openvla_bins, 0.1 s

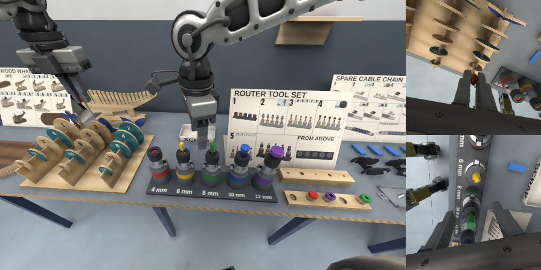R -12 0 352, 0 75 66, -28 -64 72, 62. L -345 -106 386, 0 75 66, 99 -9 10, 10. Base. Camera 462, 0 -75 -66

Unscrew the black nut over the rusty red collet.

110 129 131 128 128 128 144 128 128 128 128 128 128 0 128 128 128
